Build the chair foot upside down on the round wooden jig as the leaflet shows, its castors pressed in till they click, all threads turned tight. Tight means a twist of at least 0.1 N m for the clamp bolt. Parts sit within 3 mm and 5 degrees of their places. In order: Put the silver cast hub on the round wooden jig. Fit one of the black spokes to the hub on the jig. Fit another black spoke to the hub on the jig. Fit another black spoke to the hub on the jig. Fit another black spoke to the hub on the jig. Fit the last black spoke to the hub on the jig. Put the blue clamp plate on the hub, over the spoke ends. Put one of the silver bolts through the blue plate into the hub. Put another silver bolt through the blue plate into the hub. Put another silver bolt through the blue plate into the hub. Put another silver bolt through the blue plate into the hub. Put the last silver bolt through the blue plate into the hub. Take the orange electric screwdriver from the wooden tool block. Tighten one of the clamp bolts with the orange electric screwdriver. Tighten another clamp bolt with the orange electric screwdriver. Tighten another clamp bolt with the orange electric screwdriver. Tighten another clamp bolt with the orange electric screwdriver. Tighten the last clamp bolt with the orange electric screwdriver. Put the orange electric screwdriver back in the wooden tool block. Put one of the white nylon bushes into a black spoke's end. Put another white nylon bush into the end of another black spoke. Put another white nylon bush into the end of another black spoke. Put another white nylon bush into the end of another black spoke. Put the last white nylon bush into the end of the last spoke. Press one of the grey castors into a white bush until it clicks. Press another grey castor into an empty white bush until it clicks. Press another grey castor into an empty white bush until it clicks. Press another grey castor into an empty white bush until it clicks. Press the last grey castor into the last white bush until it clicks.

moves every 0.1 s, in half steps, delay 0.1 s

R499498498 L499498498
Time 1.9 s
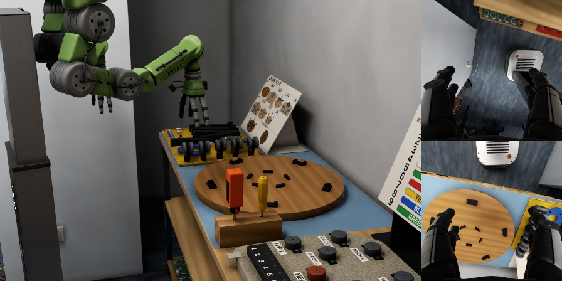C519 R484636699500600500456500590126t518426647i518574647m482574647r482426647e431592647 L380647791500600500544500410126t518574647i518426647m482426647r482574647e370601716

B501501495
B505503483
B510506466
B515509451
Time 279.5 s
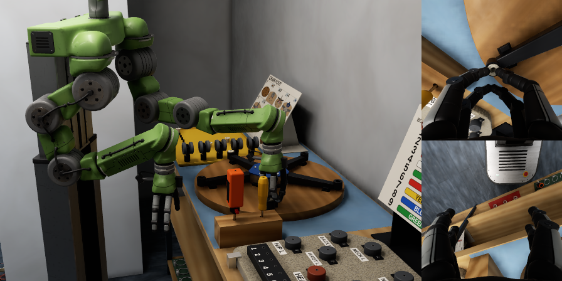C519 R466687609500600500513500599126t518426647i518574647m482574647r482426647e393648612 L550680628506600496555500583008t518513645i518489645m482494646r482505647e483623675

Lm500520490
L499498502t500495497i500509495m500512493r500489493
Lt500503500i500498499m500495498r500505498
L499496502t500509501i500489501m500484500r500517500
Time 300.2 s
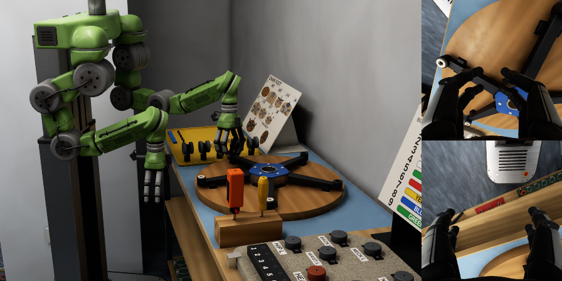C519 R454687657500600500514500599126t518426647i518574647m482574647r482426647e380646661 L518668705501599489572507569030t518523647i518477647m482477647r482522647e451632743

L544494617
L537494619
L528494623
L520496623
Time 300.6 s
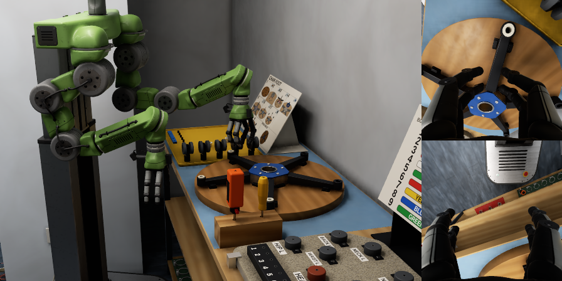C519 R454687657500600500514500599126t518426647i518574647m482574647r482426647e380646661 L529667733501599489572507569030t518523647i518477647m482477647r482522647e457630753

L513496623
L507496624
L499498624
L492498624e503490544
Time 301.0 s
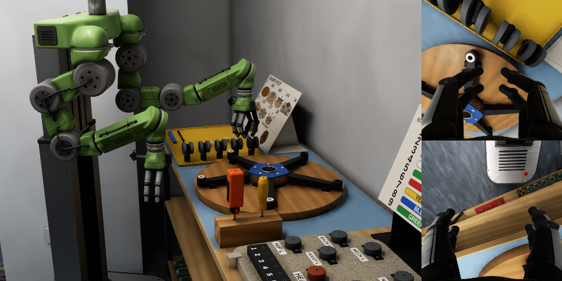C519 R454687657500600500514500599126t518426647i518574647m482574647r482426647e380646661 L533666760501599489572507569030t518523647i518477647m482477647r482522647e459629762

Re502506501 L484498624e499488543
L478498622e497492545
L469502620e495498544
L463502617e493494544
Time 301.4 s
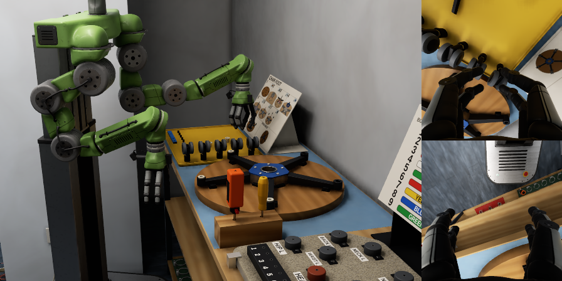C519 R454687657500600500514500599126t518426647i518574647m482574647r482426647e380647661 L530667784501599489572507569030t518523647i518477647m482477647r482522647e459628769

L458502613e487494542
L453504608e486496540
L453506593e485496533
L456508575e487500528
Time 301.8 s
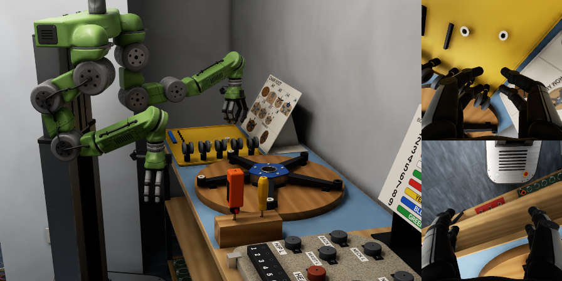C519 R454687657500600500514501599126t518426647i518574647m482574647r482426647e380646661 L521668811502599489572507569030t518523647i518477647m482477647r482522647e456626780

Re500502500 L465510555e487500519
Re500504500 L474510537e491498512
L485504519
hold
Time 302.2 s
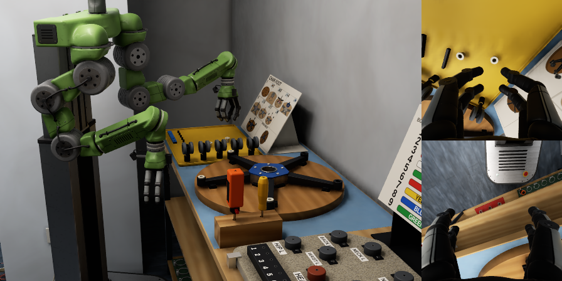C519 R454687657500600500514500599126t518426647i518574647m482574647r482426647e380647661 L515670822502599489572507569030t518523647i518477647m482477647r482522647e454626784

hold
hold
hold
L499498498
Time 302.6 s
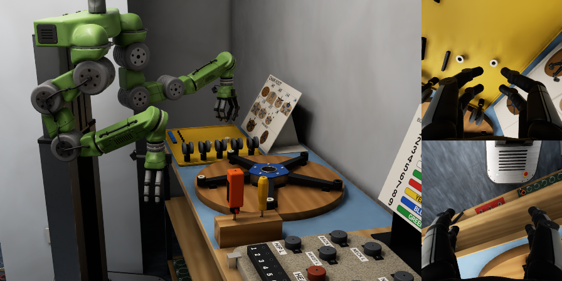C519 R454687657500600500514501599126t518426647i518574647m482574647r482426647e380647661 L515670823502599489572506569030t518523647i518477647m482477647r482522647e454626784

L499498496
hold
hold
hold
L496498501
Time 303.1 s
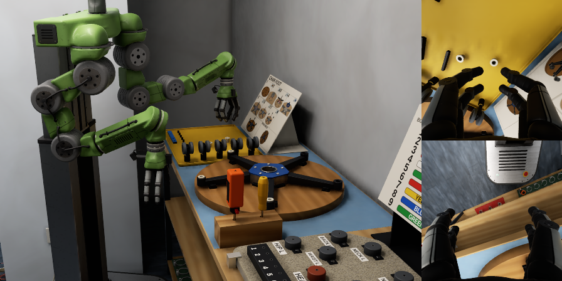C519 R454687657500600499514501599126t518426647i518574647m482574647r482426647e380647661 L515670822501599489572506569030t518523647i518477647m482477647r482522647e454626783

L493498504 B501499499
L489498510500498500500 B502498497
L486498513 B502496495
L483498518500498500500 B503495493
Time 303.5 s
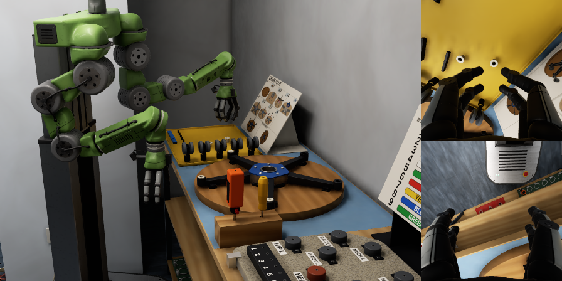C519 R454687657500600499514501599126t518426647i518574647m482574647r482426647e380647660 L514670823502599489572506569030t518523647i518477647m482477647r482522647e454626783

L479496524500496500500 B504494491
L476496529500496500500 B504493490
L472498534500496500500 B505492489
L467498539500494500500 B506491487
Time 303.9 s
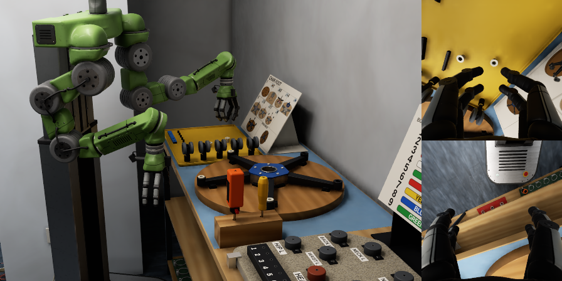C519 R454687652500600499517501599126t518426647i518574647m482574647r482426647e380647658 L514670822501599489572507569030t518523647i518477647m482477647r482522647e456626781

L466498543502494501500 B506490486
L463498546502494501500 B506489485
L460496550500494500500 B507488484
L457498553500494500500 B508487482
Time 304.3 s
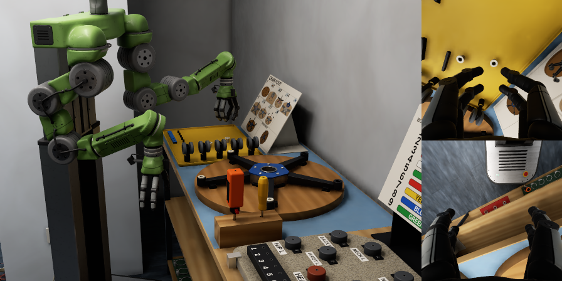C519 R453687645500600500521501598126t518426647i518574647m482574647r482426647e380647654 L514670823501599489572507569030t518523647i518477647m482477647r482522647e459625778

L457498555502492499500 B508487482
L454498556502492499500 B509487481
L454498558500492500500 B509487481
L453498560500492500500 B509486480
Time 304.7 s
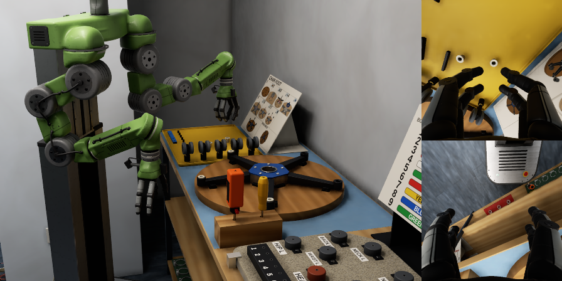C519 R452687634500600500527500596126t518426647i518574647m482574647r482426647e379647648 L515670823502599489572507569030t518523647i518477647m482477647r482522647e464625774

L451500562502492501500 B508485480
L449498561502492501500 B509485480
L449496559502492501500 B509486480
L451496560502492501500 B509486480
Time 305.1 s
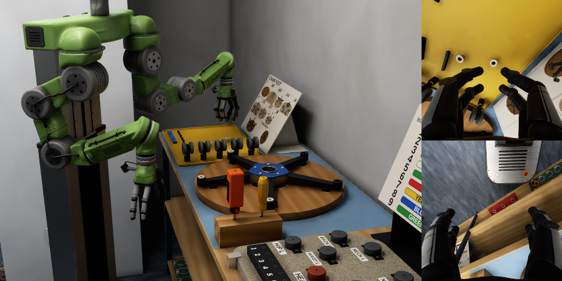C519 R450687625500600500532500595126t518426647i518574647m482574647r482426647e379647643 L514670823502599488572507569030t518523647i518477647m482477647r482522647e467624771

L453498560502492501500 B508486480
L454498558502494501500 B508486481
L456498557500494500500 B508487482
L457498553500492500500 B508487482
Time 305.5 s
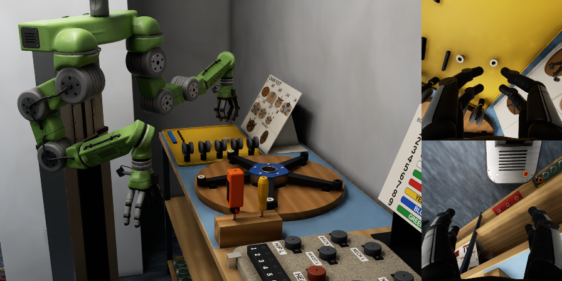C519 R448687616500600500538500593126t518426647i518574647m482574647r482426647e377647638 L515670823501599489572507569030t518523647i518477647m482477647r482522647e471623767

L460498550502492501500 B508488483
L463498546502494499500 B507489484
L466498545502494499500 B506490486
L467500541502494501500e491504527 B506490487
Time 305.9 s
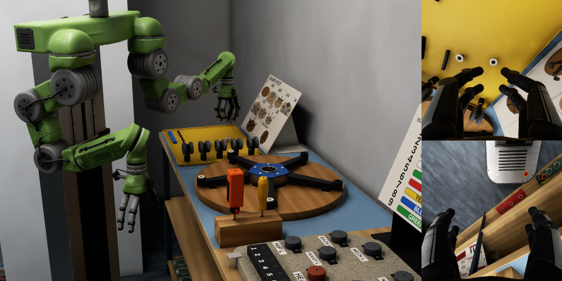C519 R445687608500600500542500591126t518426647i518574647m482574647r482426647e376647633 L515670822502599489572507569030t518523647i518477647m482477647r482522647e474622765

L470498538 B506491488
L473496530500496500500 B505492489
L479496525 B504494491
L482500520502498501500 B503495493
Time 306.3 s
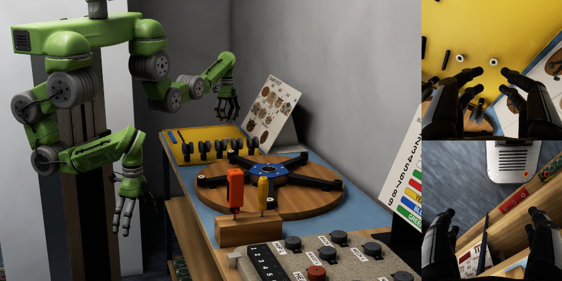C519 R443687602500600500545500589126t518426647i518574647m482574647r482426647e375647630 L515670822501599488572507569030t518523647i518477647m482477647r482522647e476621764

L485498517502498501500 B502496494
L489498512 B502497496
L495498505
L498498501
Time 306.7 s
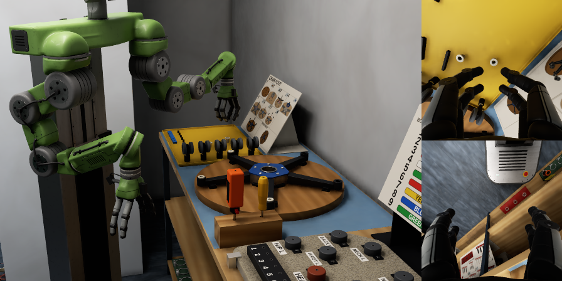C519 R442687600500600500547501588126t518426647i518574647m482574647r482426647e375647628 L515670822501599489572507569030t518523647i518477647m482477647r482522647e477621763

hold
hold
hold
hold
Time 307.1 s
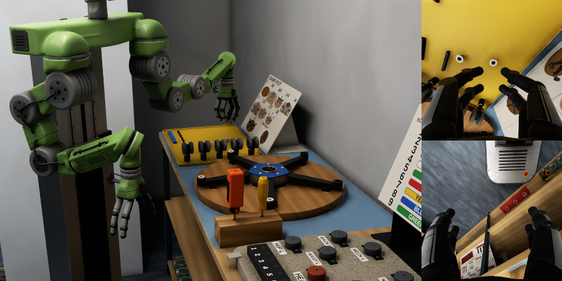C519 R443687600500600499547501588126t518426647i518574647m482574647r482426647e375647628 L515670823501599489572507569030t518523647i518477647m482477647r482522647e477621763

L504500493502490499500
L509504490505478497500
L512520487507472498500
L514536485507470498500
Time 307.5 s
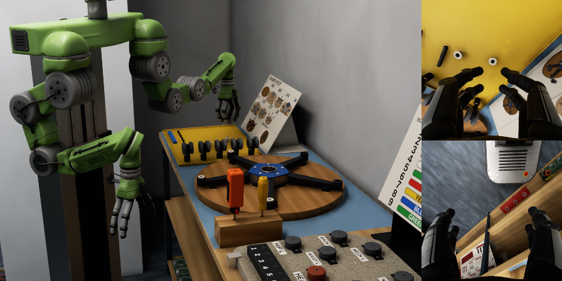C519 R442687600500600499547501588126t518426647i518574647m482574647r482426647e375647628 L516671822503600492565504576030t518523647i518477647m482477647r482522647e477622761

L509552488507476498500
L506558493505482497500
L503552495
L501540496
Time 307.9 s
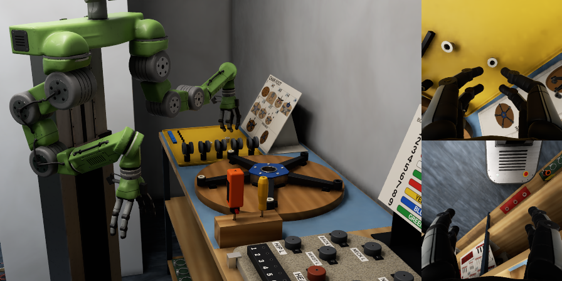C519 R443687600500600500547501588126t518426647i518574647m482574647r482426647e375647628 L518682820506600496552500586030t518523647i518477647m482477647r482522647e476630757

L499520498
hold
hold
hold
L498508499502498501500
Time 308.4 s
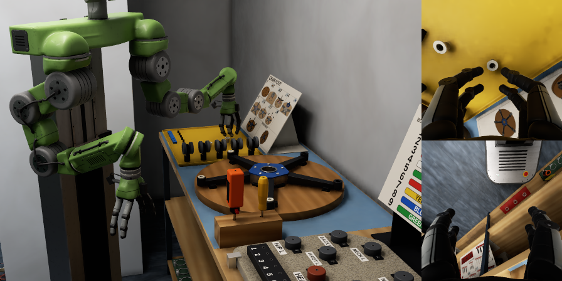C519 R443687600500600500547501588126t518426647i518574647m482574647r482426647e375647628 L519686820506600496552500586030t518523647i518477647m482477647r482522647e476633756

L498518501
L498520501
L498512499
L499506498
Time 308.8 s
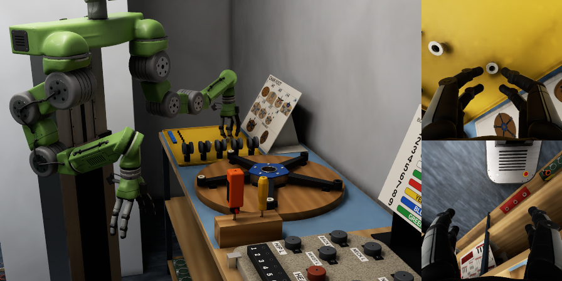C519 R443687600500600500547501588126t518426647i518574647m482574647r482426647e375647628 L518690820506600497551500586030t518523647i518477647m482477647r482522647e476635756

hold
hold
hold
Lt500495500i500505500m500505500r500494500
L498500499
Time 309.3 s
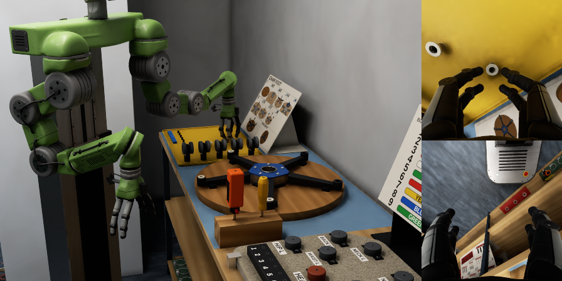C519 R442687600500600500547501588126t518426647i518574647m482574647r482426647e375647628 L518690820506600497551500586030t518523647i518477647m482477647r482522647e475635756

Lt500495500i500505500m500505500r500494500
Lt500495500i500505500m500505500r500494500
Lt500495500i500505500m500505500r500494500
Lt500495500i500505500m500505500r500494500
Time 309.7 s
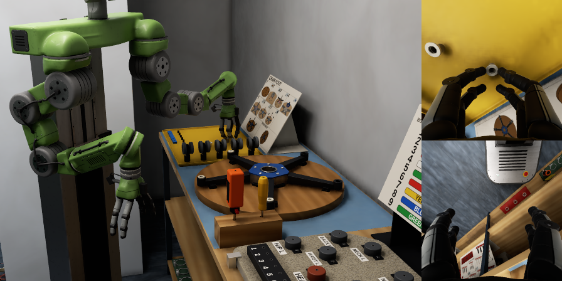C519 R443687600500600500547501588126t518426647i518574647m482574647r482426647e375647628 L518691820506600497551500586018t518517647i518483647m482483647r482516647e475635756

Lt500500499i500501500m500505500r500494500
Lt500501500m500505500r500494500
Li500499500m500505500r500494500
Lm500505500
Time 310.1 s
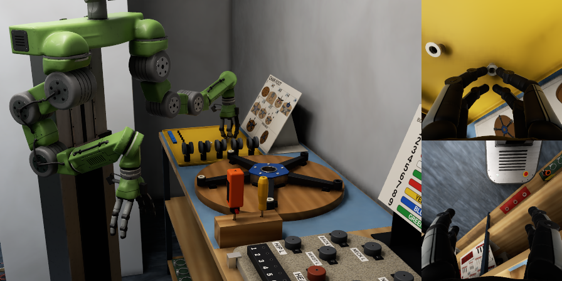C519 R442687600500600500547501588126t518426647i518574647m482574647r482426647e375647628 L518691820506600497551500586014t518515646i518485647m482489647r482508647e475635756

Lm500505500
Lt500496499i500506498m500505498r500494497
Lt500494498i500510497m500508496r500490495
Lt500494498i500510497m500509496r500489495
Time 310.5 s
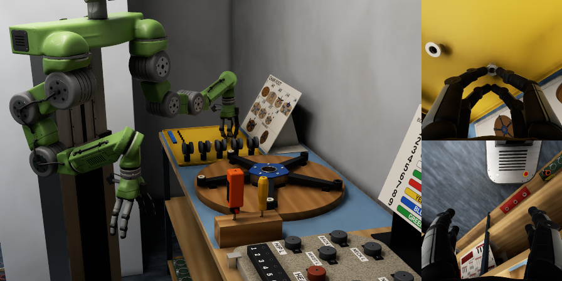C519 R442687600500600500547501588126t518426647i518574647m482574647r482426647e375647628 L518691820506600497551500586011t518513646i518486646m482493647r482505647e475635756

Lt500495498i500509497m500510495r500489495
Lt500494498i500510496m500511495r500488494
Lt500493497i500511495m500512494r500487493
Lt500492497i500513495m500513494r500485493
Lt500491496i500514494m500515493r500484492
Lt500490496i500515493m500516492r500483491
Lt500489495i500517492m500517491r500482490
L501498498t500488495i500518492m500518491r500481490
L501494498i500519491m500519490r500480489
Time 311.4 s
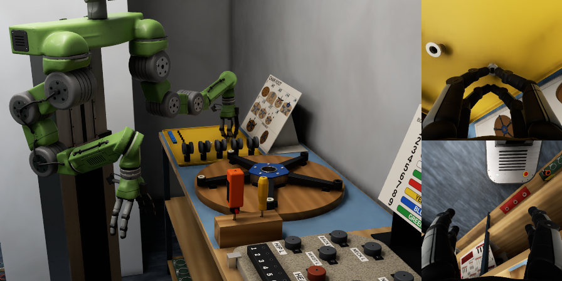C519 R442687600500600500547501588126t518426647i518574647m482574647r482426647e375647628 L518690820506600497551500586008t518512646i518488646m482493646r482504646e475635756

L501488498
L499480498
L499468498
L501456498
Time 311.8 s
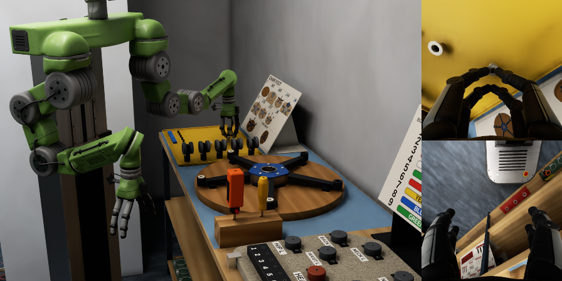C519 R443687600500600499547501588126t518426647i518574647m482574647r482426647e375647628 L518689820506600497551500586008t518512646i518489646m482493646r482504646e475634756

L509446490
L521438476499502502500
L538436458499504502500
L554438442
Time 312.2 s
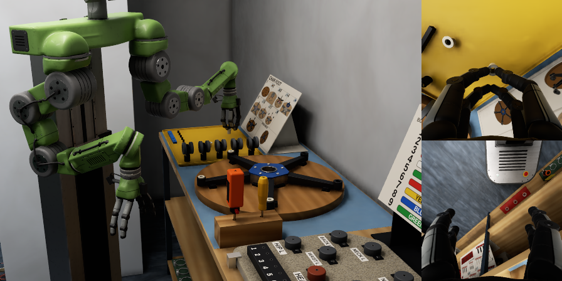C519 R442687600500600499547501588126t518426647i518574647m482574647r482426647e375647628 L521678818506600497551499586008t518512646i518489646m482493646r482504646e477629755

L569444427498504499500
L577452419498506499500
L580462414498506499500
L583468412498504499500
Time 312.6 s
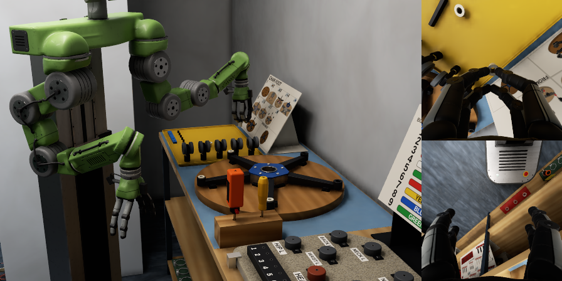C519 R443687600500600499547501588126t518426647i518574647m482574647r482426647e375647628 L534666803505600497554499584008t518512646i518489646m482493646r482504646e482623748

L583474412498504499500
L585480411498506499500
L583486410498506499500
L583488410498506499500
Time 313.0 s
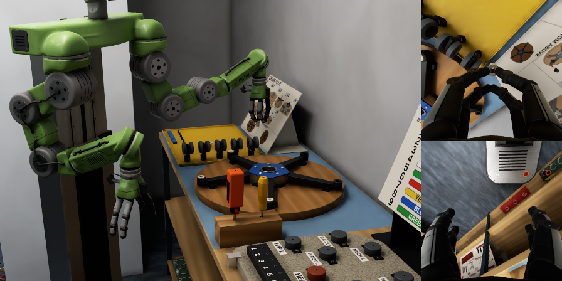C519 R443687600500600499547501588126t518426647i518574647m482574647r482426647e375647628 L552661784505600497557500582008t518512646i518489646m482493646r482504646e490618740

L583492410
L585496411501504498500e550492468
L583504410501506498500e552496468
L581510412499506498500
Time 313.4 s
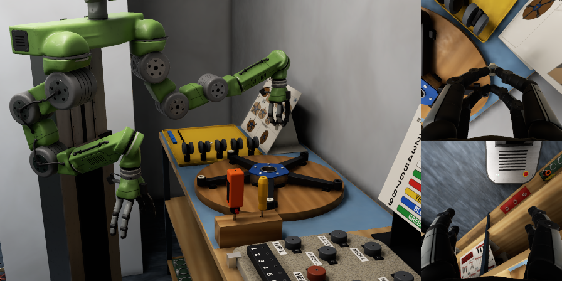C519 R443687600500600500547501588126t518426647i518574647m482574647r482426647e375647628 L571659764504600496560500580008t518512646i518489646m482493646r482504646e501615733

L578516417499506498500
L572526422
L558534437501504498500
L543540453
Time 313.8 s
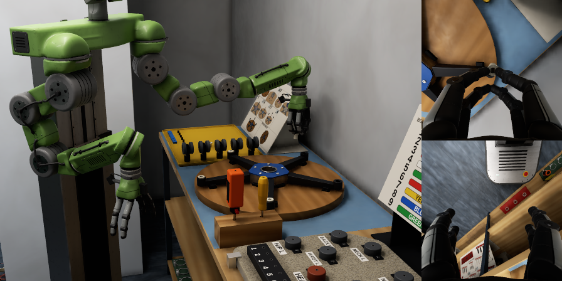C519 R443687599500600500547501588126t518426647i518574647m482574647r482426647e375647628 L588664746504600495563501578008t518512646i518489646m482493646r482504646e512613726

L526542474
L509538490
L501524498
hold
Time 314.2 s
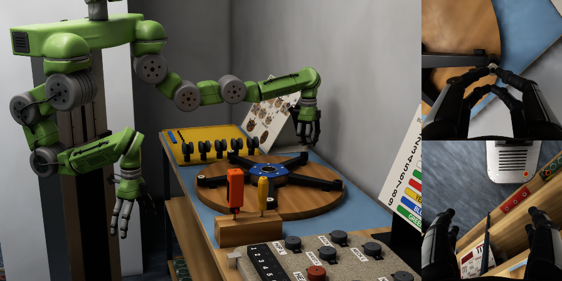C519 R443687599500600500547501588126t518426647i518574647m482574647r482426647e375647628 L594673739504600495564501577008t518512646i518489646m482493646r482504646e517614723

hold
hold
L494500498505500497500
L492500500509500496500
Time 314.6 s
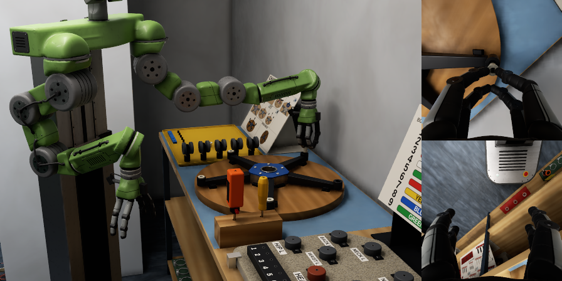C519 R443687599500600500547501588126t518426647i518574647m482574647r482426647e375647628 L594674739505600495564500577008t518512646i518489646m482493646r482504646e517615723

L492502500
hold
L498500499
hold
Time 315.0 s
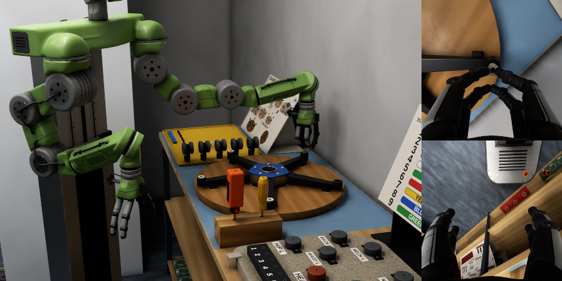C519 R443687599500600500547501588126t518426647i518574647m482574647r482426647e375647628 L594674739506600499564496577008t518512646i518489646m482493646r482504646e515618722

hold
hold
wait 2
L496498499
L496500501
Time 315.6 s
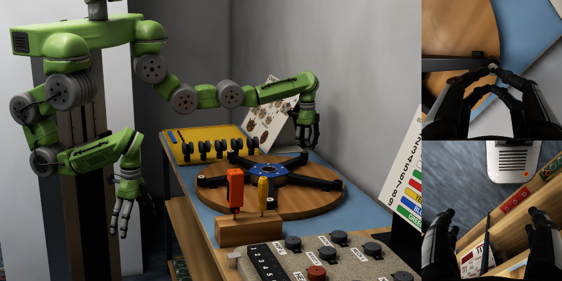C519 R443687599500600500547501588126t518426647i518574647m482574647r482426647e375647628 L594675739506600499564496577008t518512646i518489646m482493646r482504646e515618722

L496502501
L498504499
hold
hold
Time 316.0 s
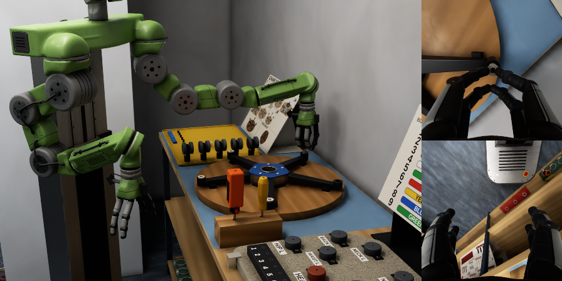C519 R443687599500600500547501588126t518426647i518574647m482574647r482426647e375647628 L594676739506600499564497577008t518512646i518489646m482493646r482504646e515619722

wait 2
L496498499
L496502499
L498506499
L498508499
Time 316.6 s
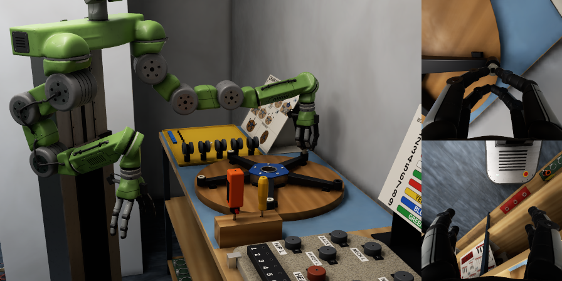C519 R443687599500600500547501588126t518426647i518574647m482574647r482426647e375647628 L594676739506600499564496577008t518512646i518489646m482493646r482504646e515619722

L498506499
L496506499
L496506499
L496506499
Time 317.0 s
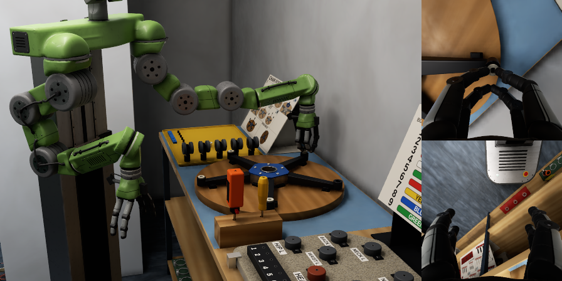C519 R443687599500600500547501588126t518426647i518574647m482574647r482426647e375647628 L594678739506600499564496577008t518512646i518489646m482493646r482504646e515620722

L498506499
hold
L498498499502500501500
hold
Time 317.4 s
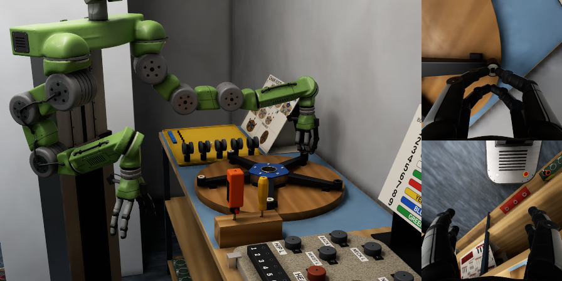C519 R443687599500600500547501588126t518426647i518574647m482574647r482426647e375647628 L594679739506600499564496577008t518512646i518489646m482493646r482504646e515621722

hold
hold
Lt500493496i500511495m500511494r500489494
L496496499t500503499i500498499m500496499r500506499
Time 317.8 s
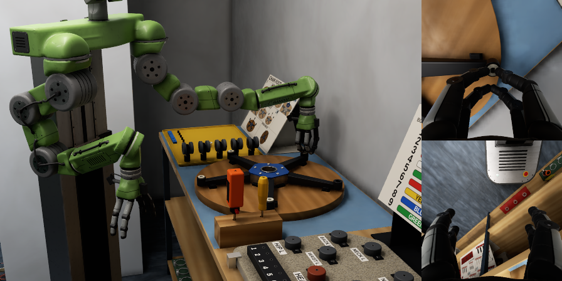C519 R443687599500600500547501588126t518426647i518574647m482574647r482426647e375647628 L594679739506600500564496577008t518512646i518489646m482493646r482504646e515620721

L496494499t500510500i500490500m500485500r500518500
L498482499t500511501i500487501m500485501r500518501
L498468499t500507501i500490501m500488501
L498460499i500496501
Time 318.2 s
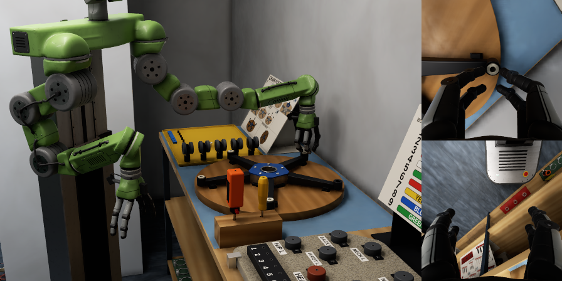C519 R443687600500600500547501588126t518426647i518574647m482574647r482426647e375647628 L594677739506600500564496577027t518522646i518479646m482480646r482519646e515620721

L496460499
L496474499
hold
hold
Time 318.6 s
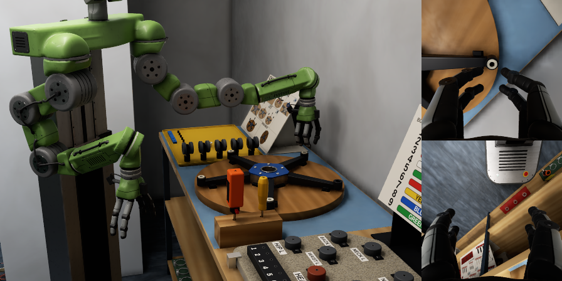C519 R443687599500600500547501588126t518426647i518574647m482574647r482426647e375647628 L594671739506600500564496577030t518523647i518477647m482477646r482523647e515617721

L498498499
L498498501 B501499500
L495498503
L495496505 B502498500
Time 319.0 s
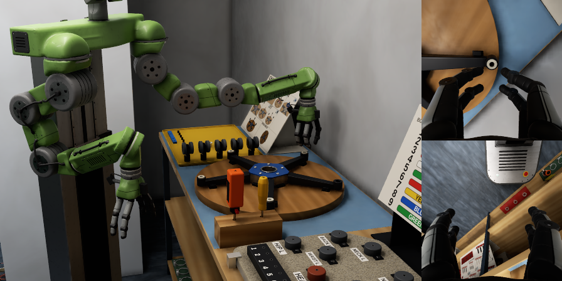C519 R443687599500600499547501588126t518426647i518574647m482574647r482426647e375647628 L594671739506600500564496577030t518523647i518477647m482477646r482523647e515616721

L496496509 B503496500
L495498511 B504495500
L493498511 B505494500
L492496514 B506493500
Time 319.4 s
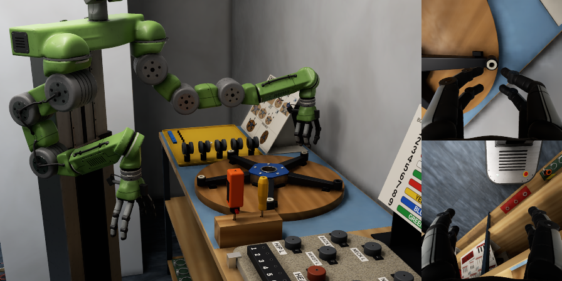C519 R443687597500600500547501588126t518426647i518574647m482574647r482426647e375647626 L594671739506600500564496577030t518523647i518477647m482477646r482523647e515616721

L493498521 B507492500
L492498523 B508492500
L492498523 B508491500
L491498525 B509490500
